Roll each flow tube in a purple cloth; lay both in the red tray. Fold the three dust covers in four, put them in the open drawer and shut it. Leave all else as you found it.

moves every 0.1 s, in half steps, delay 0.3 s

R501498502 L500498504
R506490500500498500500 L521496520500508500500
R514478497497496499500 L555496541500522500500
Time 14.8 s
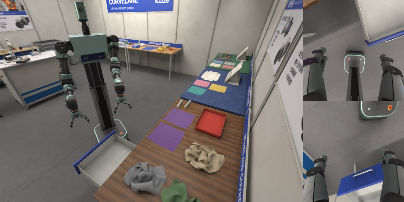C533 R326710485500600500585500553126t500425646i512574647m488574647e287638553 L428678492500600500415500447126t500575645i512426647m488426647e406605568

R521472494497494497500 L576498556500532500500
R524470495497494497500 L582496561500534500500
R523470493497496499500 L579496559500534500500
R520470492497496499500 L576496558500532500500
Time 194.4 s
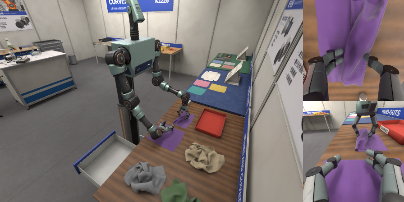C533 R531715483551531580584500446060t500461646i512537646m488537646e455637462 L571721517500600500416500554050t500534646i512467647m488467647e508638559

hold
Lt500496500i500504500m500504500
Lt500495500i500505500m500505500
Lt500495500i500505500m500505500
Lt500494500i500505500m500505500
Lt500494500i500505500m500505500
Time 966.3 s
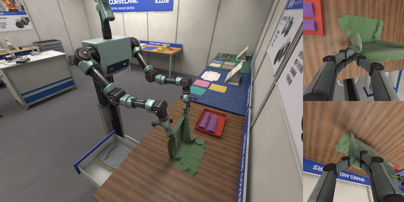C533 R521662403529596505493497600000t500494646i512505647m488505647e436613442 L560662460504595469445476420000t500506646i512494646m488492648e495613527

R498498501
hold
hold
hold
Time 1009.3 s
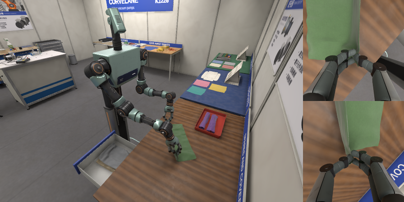C533 R536706402537593494593464511000t500490645i512502645m488502646e445640444 L528706486490595472401487492000t500509645i512498646m488498646e468653547

R476514499503500501500 L477514501498500505500
R475514497503498501500 L477514501498502505500
R476514499 L477514501498502505500
R476514499501500502500 L476514499498500505500
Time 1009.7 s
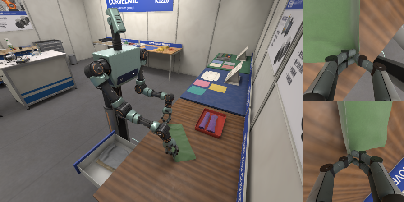C533 R531710402536593495593465510000t500490645i512502645m488502646e442642444 L523710486485594471402483493000t500509645i512498646m488498646e466653548

R476514499501500504500 L476516499496500506500
R476514499 L476516499496500506500
R474516499503500503500 L477516501495500504500
R475514497 L474514499495500504500
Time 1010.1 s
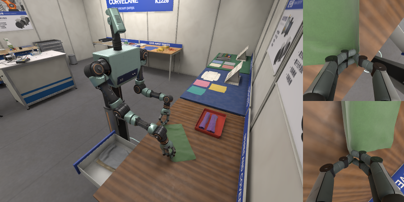C533 R526714401535594496593465510000t500490645i512502645m488502646e438644444 L518714485481593469402479494000t500509645i512498646m488497646e463653548

R475512497503500501500 L474514499495500504500
R473514498503500503500 L474516499495500504500
R476514499 L476514499497500503500
R485508499501498502500
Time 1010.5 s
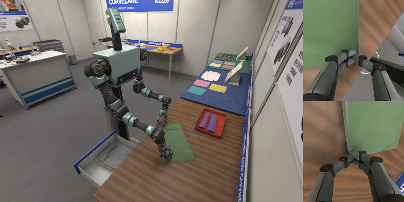C533 R521717401533594498594467510000t500491645i512502645m488502646e435645443 L513717485478591466403475495000t500509645i512498646m488497646e461653549

L494502502498500501500
hold
hold
hold
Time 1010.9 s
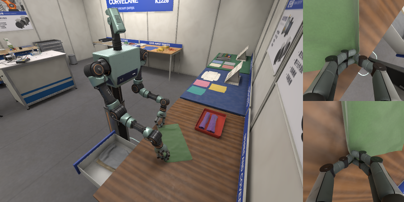C533 R516720400531595500595469510000t500490645i512502645m488502646e433646442 L508720484476590464404472496000t500509645i512498646m488497646e458653550

L498498501
Rt500521488i500486492m500483490 Lt500478487i500517491m500515492
Rt500509495i500498497m500496496 Lt500491494i500503496m500502497
Rt500494500i500512501m500512500 Lt500506499i500488499m500488500
Rt500488501i500517501m500517500 Lt500512501i500483501m500483501
Rt500487502i500517502m500517501 Lt500514501i500482501m500483501
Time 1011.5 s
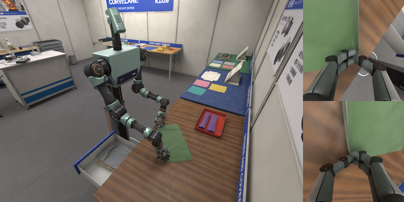C533 R516720400531595500595469510000t500490645i512502645m488502646e433646442 L508720484476590463404472496000t500509645i512498646m488497646e458653550

Rt500492501i500510501m500510501 Lt500509501i500489501m500490501
Ri500503500m500503500 Lt500503500i500496500m500497500
Lm500499501
Li500501500m500499501
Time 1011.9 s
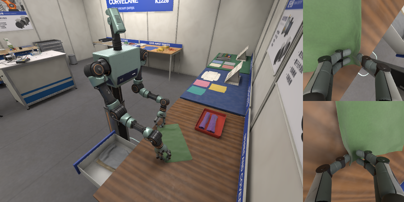C533 R516720400531595500595469510019t500481645i512517646m488517646e433646442 L508721484476590463404472496018t500518645i512483646m488483646e458653550

Rt500501500
hold
hold
Lm500498500
hold
Lm500498501
Lm500498501
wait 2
R497490499 L498490505m500497501
R498480494 L497480508
R498476494 L497478508m500499500
R496476495 L497478508m500501499
